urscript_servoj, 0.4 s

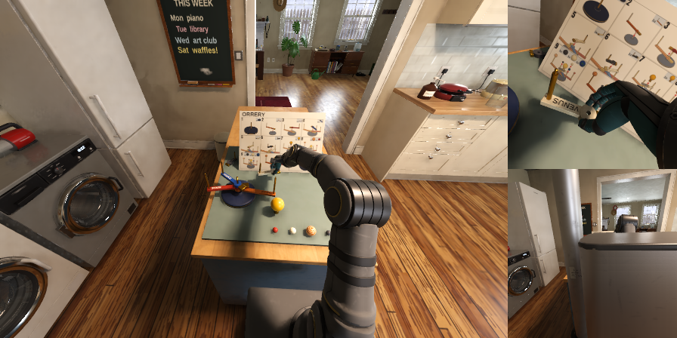R joints 8 32 15 85 14 26 -5, 624 97 939, -1 31 -95, 100 3 0, 25, tips 13 21 104, 20 58 105, 5 59 105. Torso joints 495. Base. Head 3 41. Camera 24 163 1475, 75 4 -66, 5 -100 0
servoj([0.1395, 0.5658, 0.2590, 1.4769, 0.2489, 0.4571, -0.0793])
rq_move(176)
set_thumb([0.013, 0.021, 0.104])
set_index([0.020, 0.058, 0.105])
set_middle([0.005, 0.059, 0.105])
set_torso([0.495])
set_base([0.000, 0.000, 0.0000])
set_head([0.0484, 0.7236])

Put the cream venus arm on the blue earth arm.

servoj([0.1491, 0.4506, 0.4123, 1.4222, 0.2829, 0.7127, -0.2375])
rq_move(225)
set_thumb([0.016, 0.052, 0.091])
set_index([0.018, 0.043, 0.100])
set_middle([0.005, 0.044, 0.099])
set_head([0.0470, 0.7238])
